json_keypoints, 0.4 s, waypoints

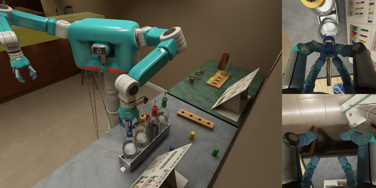R 369 -339 354, 0 1 -100, -18 98 1, 56, tips 0 -35 123, 34 0 123, 0 35 123, -35 0 123. L 533 301 293, -2 1 -100, -7 100 1, 23, tips 0 18 121, 18 0 122, 0 -19 121, -18 0 122. Base. Camera 985 440 814, -79 -16 -59, -21 98 2
{"right": {"points": [369.8, -340.2, 474.4, 376.4, -376.8, 354.0, 362.4, -301.7, 354.7], "thumb": [0.0, -34.9, 123.4], "index": [34.5, 0.0, 122.6], "middle": [0.0, 34.8, 123.3], "ring": [-34.6, 0.0, 123.3]}, "left": {"points": [535.1, 300.2, 412.6, 531.5, 322.3, 292.8, 534.4, 279.4, 292.5], "thumb": [0.0, 17.7, 121.1], "index": [18.2, 0.0, 121.5], "middle": [0.0, -18.8, 121.4], "ring": [-18.4, 0.0, 121.6]}, "base": [0.0, 0.0, 0.000]}

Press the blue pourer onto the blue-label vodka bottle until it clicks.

{"right": {"points": [369.9, -339.9, 474.5, 376.2, -377.1, 354.2, 362.1, -301.3, 354.8], "thumb": [0.0, -36.1, 122.9], "index": [34.7, 0.0, 122.6], "middle": [0.0, 33.9, 122.6], "ring": [-34.5, 0.0, 123.4]}, "left": {"points": [534.1, 300.5, 391.9, 531.2, 315.4, 272.0, 533.1, 286.8, 271.8], "thumb": [0.0, -10.5, 100.6], "index": [-21.3, 0.0, 87.8], "middle": [0.0, 20.6, 88.7], "ring": [20.9, 0.0, 87.9]}, "base": [0.2, 0.0, 0.000]}
